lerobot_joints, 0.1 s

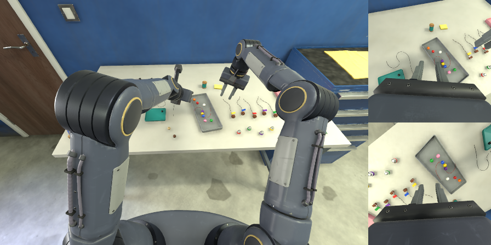R joints -2 50 7 47 -17 81 31, 644 -184 156, 6 15 -99, 39 91 16, 30. L joints -48 43 -40 92 42 15 138, 626 11 163, 66 -28 -70, -39 -92 0, 30. Torso joints 493. Camera 51 1 653, 64 2 -76, 2 -100 0
{"right_j1.pos": -2.4, "right_j2.pos": 50.5, "right_j3.pos": 6.6, "right_j4.pos": 46.7, "right_j5.pos": -17.2, "right_j6.pos": 81.1, "right_j7.pos": 31.4, "right_grip.pos": 27, "left_j1.pos": -47.8, "left_j2.pos": 43.3, "left_j3.pos": -39.6, "left_j4.pos": 91.9, "left_j5.pos": 42.2, "left_j6.pos": 15.2, "left_j7.pos": 138.2, "left_grip.pos": 27, "t1.pos": 493.4}

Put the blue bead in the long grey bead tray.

{"done": true}
